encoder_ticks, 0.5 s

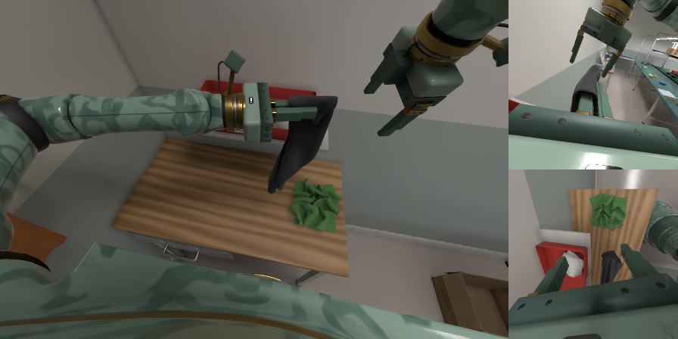R joints 126 39 -112 111 -103 87 117, 448 -160 1319, 25 5 -97, -93 -25 -26, 90. L joints 73 46 -85 122 115 -1 139, 404 -25 1327, 24 -97 -1, -97 -24 -3, 4. Torso joints 527. Base. Head 11 54. Camera 92 14 1555, 57 12 -81, 20 -98 0
3481,2494,771,3306,878,3042,3376,90,2880,2577,1083,3442,3353,2039,3629,4,527,0,0,2048,2178,2666

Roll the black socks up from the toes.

3480,2495,771,3307,878,3041,3377,90,2862,2575,1103,3442,3175,2024,3423,6,528,0,0,2048,2178,2666
